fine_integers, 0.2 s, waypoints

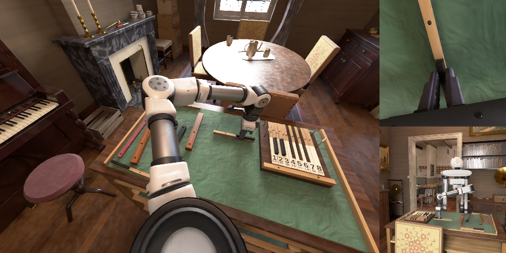R 670 -262 50, 0 0 -100, 95 -30 0, 10. Base. Head -1 47. Camera 249 -1 573, 68 -1 -74, -2 -100 0
66955,-26175,4961,-25313,-18587,35,1046,0,0,0,-176,8287

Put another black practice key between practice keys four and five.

66797,-26823,8774,-25754,-17975,33,9,1,1,0,-154,8265
